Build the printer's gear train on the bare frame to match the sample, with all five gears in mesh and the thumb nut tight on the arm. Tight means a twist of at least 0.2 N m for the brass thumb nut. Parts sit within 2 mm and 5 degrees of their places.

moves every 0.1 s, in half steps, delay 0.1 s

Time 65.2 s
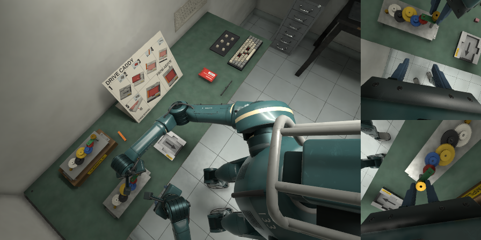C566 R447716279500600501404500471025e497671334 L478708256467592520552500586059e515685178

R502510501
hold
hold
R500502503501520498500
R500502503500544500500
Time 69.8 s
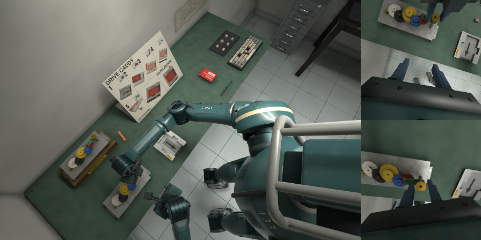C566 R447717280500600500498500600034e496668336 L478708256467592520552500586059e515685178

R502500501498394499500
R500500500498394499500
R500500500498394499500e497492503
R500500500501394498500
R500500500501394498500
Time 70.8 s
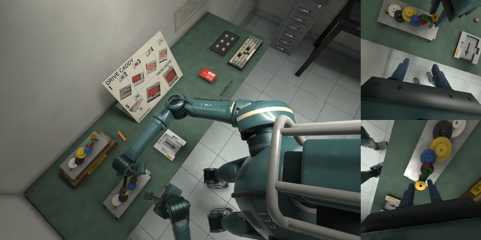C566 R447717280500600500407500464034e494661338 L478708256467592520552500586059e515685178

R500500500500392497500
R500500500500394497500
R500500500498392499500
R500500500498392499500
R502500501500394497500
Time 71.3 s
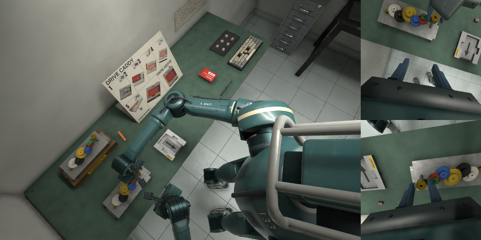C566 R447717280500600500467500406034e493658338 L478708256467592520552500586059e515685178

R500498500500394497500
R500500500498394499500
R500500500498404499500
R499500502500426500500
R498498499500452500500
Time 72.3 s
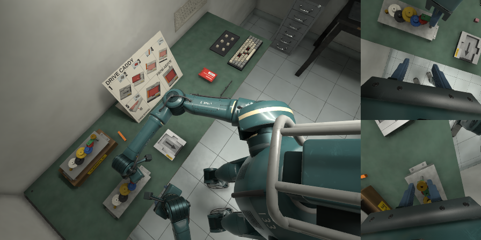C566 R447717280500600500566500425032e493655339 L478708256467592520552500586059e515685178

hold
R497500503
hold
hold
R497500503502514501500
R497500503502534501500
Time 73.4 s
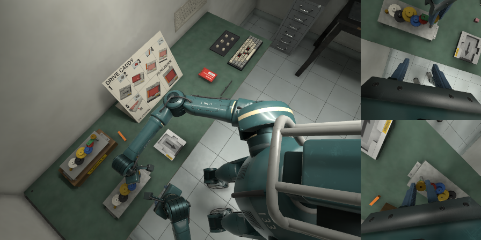C566 R447717279501600500504499400025e493658338 L478708256467592520552500586059e515685178

R496500505503610503500
R498500506503610503500
R498500506503610503500
R498500506503612503500
R498500506503610503500
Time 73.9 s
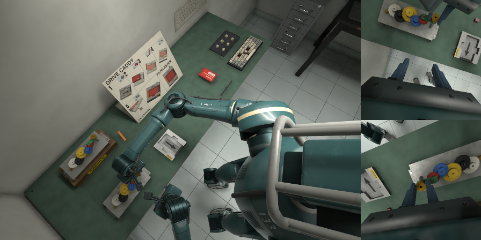C566 R447717279500600499414500449025e494660338 L478708256467592520552500586059e515685178

R498500506503610503500
R499500507503610503500
R499500507503610503500e505518497
R501500506503610500500
R501500506502612501500
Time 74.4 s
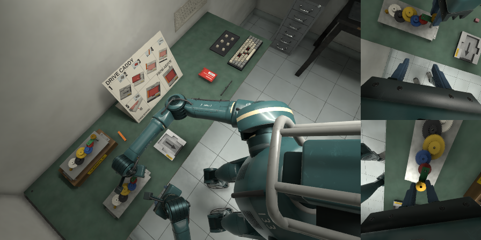C566 R447717279500600500405500533025e495664337 L478708256467592520552500586059e515685178

R502500507503610503500
R502500507503610500500
R503500505503610500500
R503500505503610500500
R503500503503610500500
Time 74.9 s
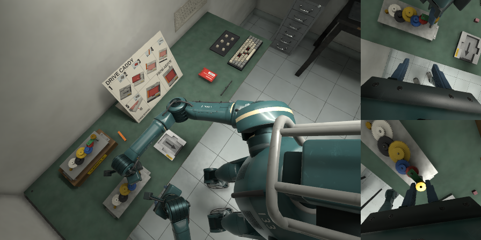C566 R446717279500600499474501597025e496668336 L478708256467592520552500586059e515685178

R503500503503610500500
R503500503502610501500
R503500503502610501500
R504500501503610500500e509524486
R503500500503610500500
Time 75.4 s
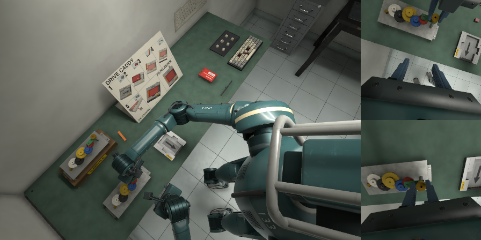C566 R446717280500600500566500575025e498672334 L478708256467592520552500586059e515685178

R503500500502608501500
R503500500502610501500
R501500498502610501500
R501500498502598501500
R501500498500576503500
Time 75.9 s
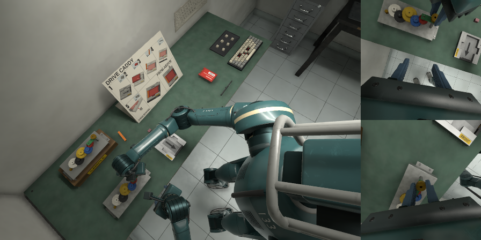C566 R447718280500600501599500488025e500677331 L478708256467592520552500586059e515685178

R500500497499548502500
hold
R500500497500506500500
hold
hold
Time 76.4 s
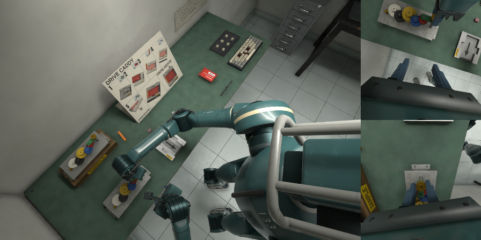C566 R447718280501600501591500459025e500678330 L478708256467592520552500586059e515685178

R500500497500498500514
R500500497500498500509
hold
hold
R499500502500488500500
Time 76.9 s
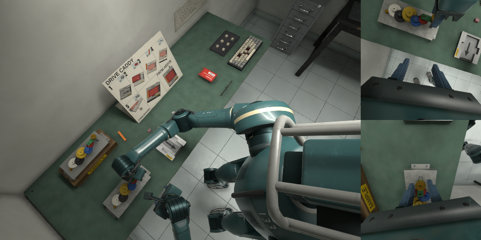C566 R447718279500600501592500460034e500678330 L478708256467592520552500586059e515685178

R499500502500468500500
R500500503498442499500
R502500501498416499500
R500500500498400499500
R500500500500394497500
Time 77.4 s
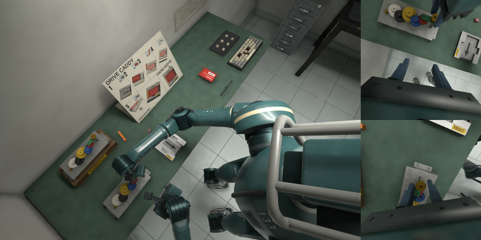C566 R447718280500600500600500507034e499675332 L478708256467592520552500586059e515685178

R500500500498394499500
R499500502498394499500
R500500500498392499500
R500500500501394498500e495488506
R500500500500394500500
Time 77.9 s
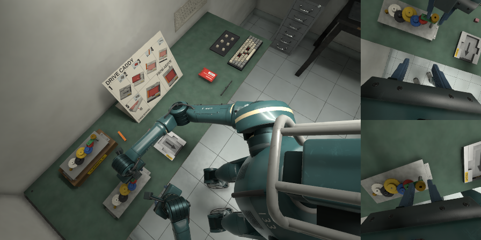C566 R447718280500600500551500586034e497670335 L478708256467592520552500586059e515685178

R500500500498394499500
R499498502500392497500
R500500500500394497500
R500500500500394497500
R502500501498394499500
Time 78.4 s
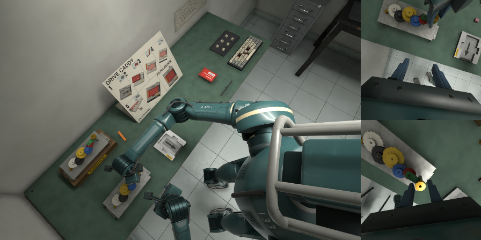C566 R447718280500600501459500591034e496666336 L478708256467592520552500586059e515685178

R499500502498394499500
R500500500498394499500
R500500500500392497500
R500500500500392497500
R500500500498394499500
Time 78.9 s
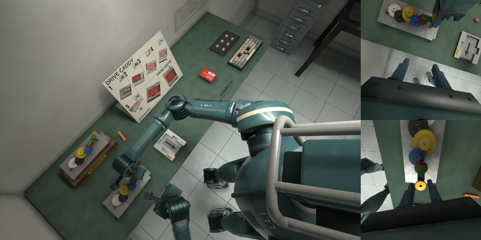C566 R447718280500600501402500519034e494662338 L478708256467592520552500586059e515685178

R500500500498394499500
R499500502498394499500
R500500500500394497500
R500500500500394497500
R500498500498394499500
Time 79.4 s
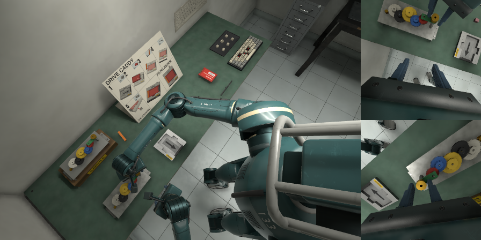C566 R447718280500600500428501430034e494659338 L478708256467592520552500586059e515685178

R500500500498394499500
R500500500500392500500
R500500500501392498500
R500500500500394497500
R500500500500406497500
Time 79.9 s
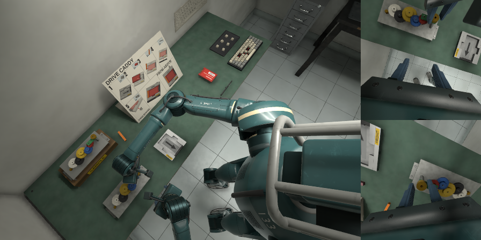C566 R447718280500600501526500403034e493656338 L478708256467592520552500586059e515685178

R500500500498426499500
R500500500500452500500
R500500500500478500500
R500500500
hold
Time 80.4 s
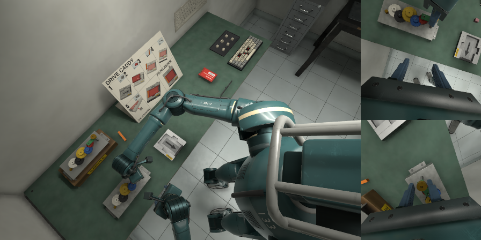C566 R447718280500600500560500420034e493655339 L478708256467592520552500586059e515685178

R500500500500500500467
hold
hold
hold
R497500503
